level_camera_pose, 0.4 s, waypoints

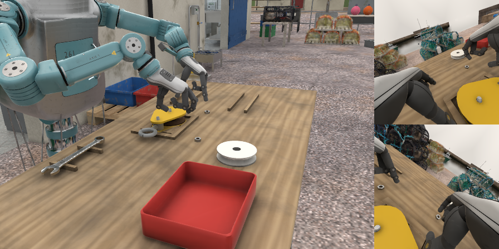R -34 310 879, 7 98 18, 95 -1 -32, 35, tips 15 12 111, 15 81 112, 6 43 74. L 10 311 1045, -18 92 -35, -88 1 48, 65, tips 15 8 124, 15 -101 125, 6 -44 74. Base. Camera 1243, -1 37 93, 100 2 0
R492578470507598518595499468035t500500500i500500500m500500500 L503578511482592465412501548065t500500500i500500500m500500500 B500500500

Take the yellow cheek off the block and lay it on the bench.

R478579481505599511591500459035i499500500 L488579506477584450409500541065i500499499
